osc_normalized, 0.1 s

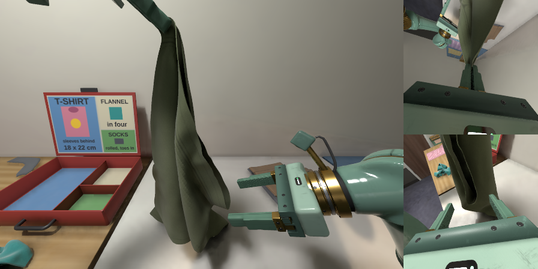R 428 -77 255, 33 80 -49, 93 -38 0, 82. L 501 63 556, 13 -75 -65, 99 17 0, 4. Base. Head 0 24. Camera 222 0 487, 91 0 -41, 0 -100 0

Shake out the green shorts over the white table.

[0.000, 0.000, 0.000, 0.000, 0.000, 0.000, -0.51, 0.000, 0.000, 0.000, 0.000, 0.000, 0.000, 0.91, 0.000, 0.000, 0.000, 0.000, 0.000]
